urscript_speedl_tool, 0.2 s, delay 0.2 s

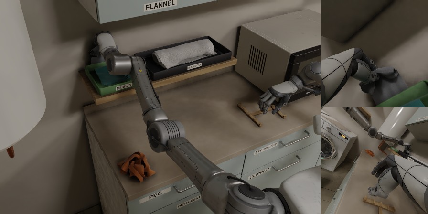R 467 883 1128, -35 93 -10, -89 -37 -27, 42, tips 14 22 134, 25 80 136, 6 80 135, -12 80 132. L -252 642 1289, -38 56 74, 25 83 -50, 0, tips 17 -40 135, 25 -56 136, 6 -56 136, -11 -53 132. Base. Camera 996, 0 61 80, 100 1 0

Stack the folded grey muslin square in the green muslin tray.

speedl(in_tool([0.000, 0.000, 0.000, 0.00, 0.00, 0.00]), a=5) # right
rq_move(151) # right
set_thumb([0.000, 0.000, 0.000]) # right
set_index([0.000, 0.000, 0.000]) # right
set_middle([0.000, 0.000, 0.000]) # right
set_ring([0.000, 0.000, 0.000]) # right
speedl(in_tool([-0.001, 0.058, -0.039, -0.07, 0.00, 0.00]), a=5) # left
rq_move(255) # left
set_thumb([0.000, 0.000, 0.000]) # left
set_index([0.000, 0.000, 0.000]) # left
set_middle([0.000, 0.000, 0.000]) # left
set_ring([0.000, 0.000, 0.000]) # left
set_base([0.000, 0.000, 0.00])
